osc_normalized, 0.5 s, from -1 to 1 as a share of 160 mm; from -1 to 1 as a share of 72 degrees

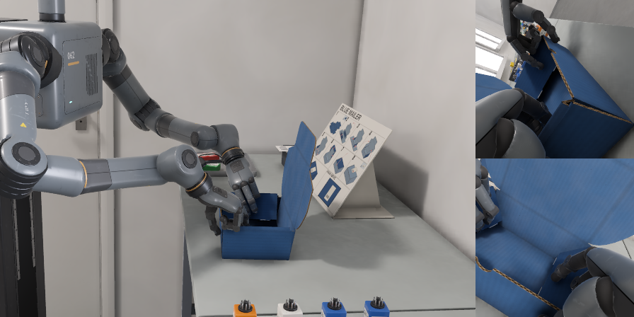R 529 -103 59, 0 18 -98, 97 25 5, 24, tips 23 30 123, 28 97 124, 6 44 74, -13 40 66. L 553 111 44, 43 4 -90, -30 95 -10, 34, tips 17 -21 124, 26 -74 125, 6 -71 123, -13 -41 62. Base. Camera 764 -1369 600, -16 95 -27, 98 18 5

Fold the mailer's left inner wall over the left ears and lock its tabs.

[0.000, 0.000, 0.000, 0.000, 0.000, 0.000, 0.50, 0.000, -0.003, -0.002, 0.000, 0.000, 0.000, 0.000, 0.000, 0.000, 0.000, 0.000, 0.000, -0.008, 0.016, -0.005, 0.018, 0.018, 0.005, 0.21, -0.001, 0.008, 0.001, 0.002, 0.001, 0.002, 0.000, -0.008, 0.006, -0.001, 0.003, 0.009, 0.000, 0.000, 0.000]
